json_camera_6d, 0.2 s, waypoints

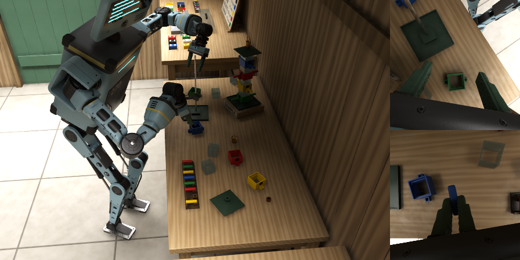R -22 -41 1787, 36 64 67, 22 64 -73, 11. L -6 -348 2071, -27 92 29, -75 -39 53, 72. Base. Camera 1968, -1 -79 -61
{"right": {"position": [-0.022, -0.041, 1.787], "rotation": [0.905, -0.417, -0.089, 0.224, 0.641, -0.734], "gripper": 0.011}, "left": {"position": [-0.006, -0.348, 2.071], "rotation": [-0.600, 0.077, -0.796, -0.754, -0.388, 0.530], "gripper": 0.072}, "base": [0.000, 0.000, 0.000]}

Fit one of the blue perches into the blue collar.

{"right": {"position": [-0.037, -0.058, 1.833], "rotation": [0.891, -0.448, -0.078, 0.250, 0.625, -0.740], "gripper": 0.000}, "left": {"position": [-0.006, -0.348, 2.071], "rotation": [-0.600, 0.077, -0.797, -0.754, -0.388, 0.530], "gripper": 0.072}, "base": [0.000, 0.000, 0.000]}
